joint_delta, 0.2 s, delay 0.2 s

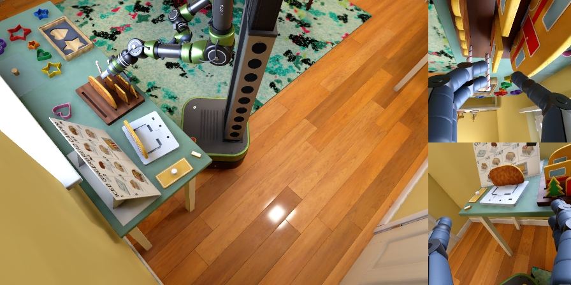R joints -10 -19 73 85 -101 -13, 240 47 926, 27 94 -22, 89 -33 -32, 126, tips 0 -75 146, 12 74 147, -12 74 147. L joints -12 -10 90 -50 -37 -75, 531 159 905, 54 -27 -80, 61 78 14, 31, tips 0 24 145, 12 -24 147, -12 -23 147. Torso joints 803. Base. Camera 109 1047 1927, -5 -48 -88, -100 -1 7

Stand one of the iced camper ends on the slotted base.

L494510467471518544501t500500500i500500500m500500500 B500500500
